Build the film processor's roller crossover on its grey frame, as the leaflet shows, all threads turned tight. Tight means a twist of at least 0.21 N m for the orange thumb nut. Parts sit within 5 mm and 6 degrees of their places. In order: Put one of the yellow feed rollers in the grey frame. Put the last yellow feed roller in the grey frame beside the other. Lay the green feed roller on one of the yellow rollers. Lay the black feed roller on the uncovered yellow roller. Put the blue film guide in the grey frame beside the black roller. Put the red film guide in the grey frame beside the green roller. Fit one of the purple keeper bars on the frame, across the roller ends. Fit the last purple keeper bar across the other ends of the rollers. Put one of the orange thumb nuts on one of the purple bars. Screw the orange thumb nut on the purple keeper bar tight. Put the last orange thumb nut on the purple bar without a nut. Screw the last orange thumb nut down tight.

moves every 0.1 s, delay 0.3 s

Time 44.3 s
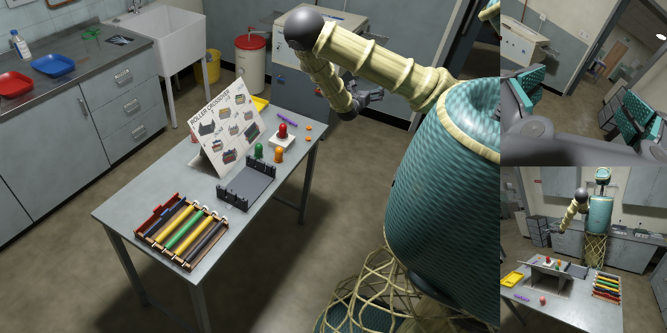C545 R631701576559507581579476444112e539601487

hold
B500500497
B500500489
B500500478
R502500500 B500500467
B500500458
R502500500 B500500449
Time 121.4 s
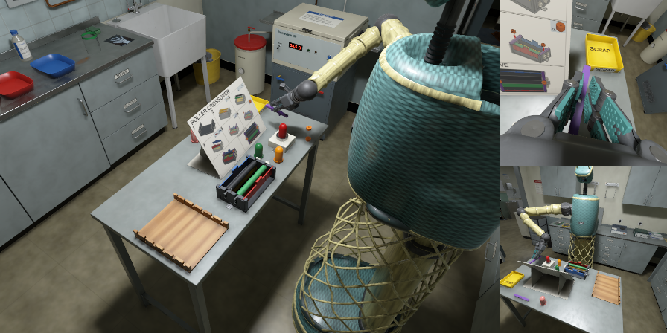C545 R534742602449568552571500570013e654660636

R478480455500497500500e453509499
R480485453500496500500e451512495
R484491451500496500500
R487496449500497500500
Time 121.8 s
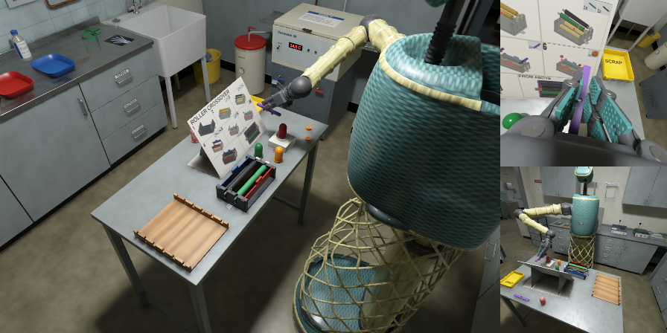C545 R522727584446568549567499574013e636661637

R490503447500497500500
R494509448500496500500e450522483
R497515450500496500500e455526481
R499518453500497500500
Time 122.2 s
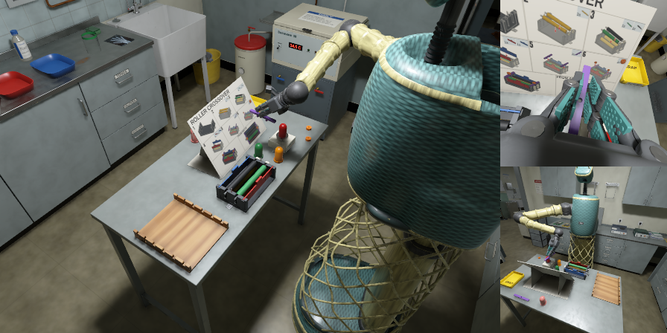C545 R515723563443568546563500578013e613666634

R500522456499497500500
R500525460
R500527468500498500500
R500528477500498500500
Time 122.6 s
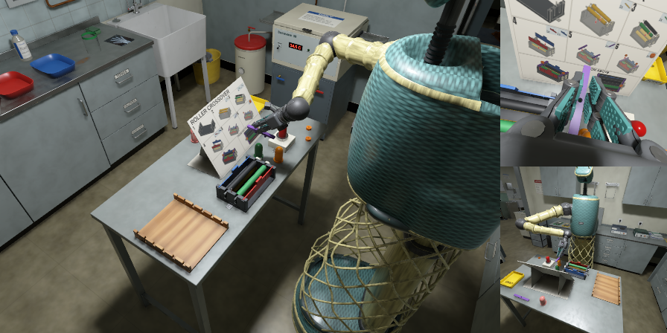C545 R513729541441568544559499581013e592677626

R501525486
R501519494
R500512498
hold
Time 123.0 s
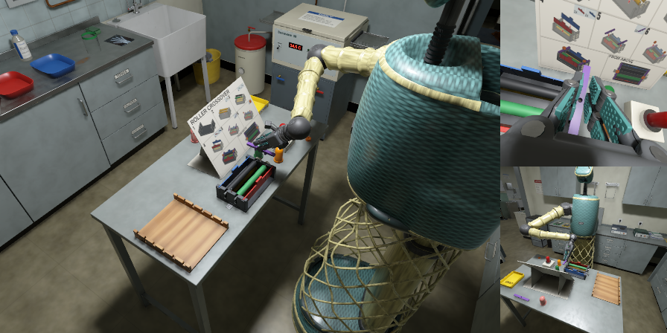C545 R513741526440568542557499582013e580687617

hold
hold
hold
R500501499501500500500
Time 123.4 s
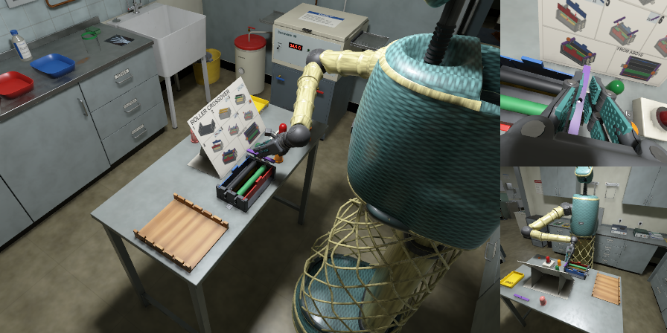C545 R513747525440568541556500583013e580691615

R500505499
R500508500
R500511500
R500512499
R500509499e503507499
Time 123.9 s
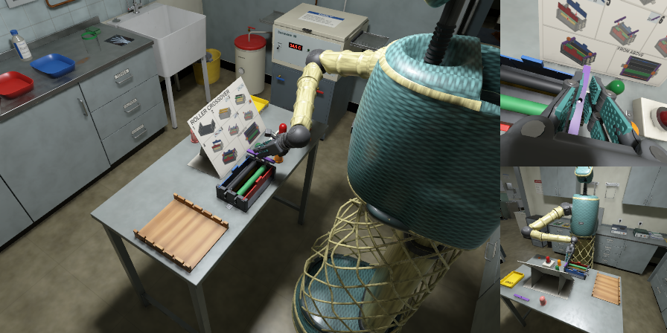C545 R513747525440568542556499583013e579691615

R500507500
hold
hold
hold
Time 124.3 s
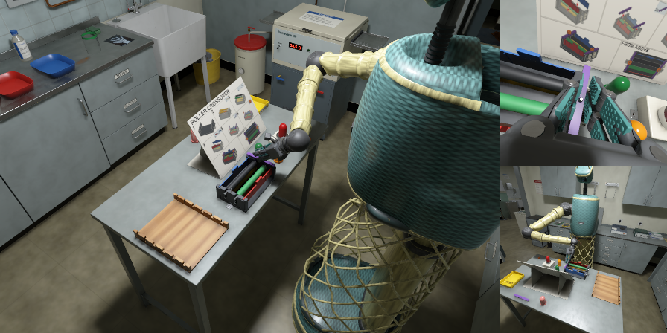C545 R513752525440568542556499583013e580694614

R500500499500500500515
hold
hold
hold
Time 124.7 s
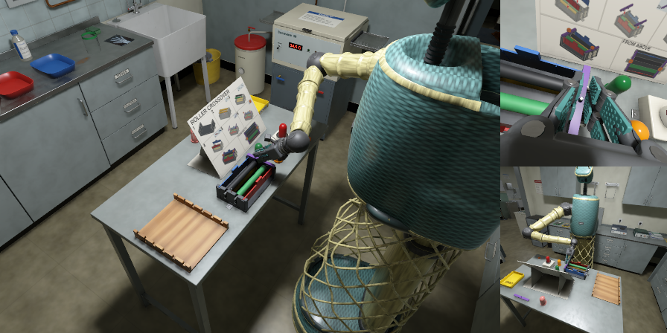C545 R513753525440568542556499583013e581694614

R500494500
R500483500
R497470503500498500500
R491459508500495500500
